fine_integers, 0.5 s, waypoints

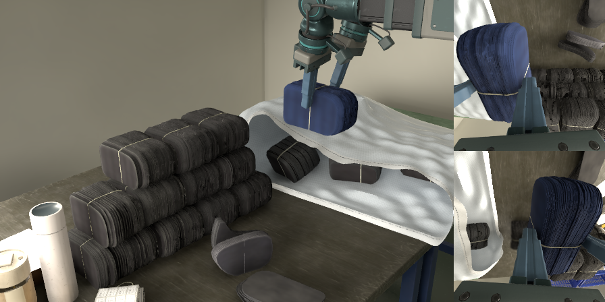R 573 44 389, 22 17 -96, -4 99 17, 0. L 576 139 390, 23 -18 -96, 4 98 -17, 0. Camera -69 1018 737, 66 -64 -39, -70 -71 -3
57333,4374,38929,-311,29059,2482,0,57639,13852,39003,244,28970,-2603,0

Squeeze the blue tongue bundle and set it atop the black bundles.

64764,9473,38977,-281,29020,2762,50,65027,17974,39034,349,28940,-2797,0
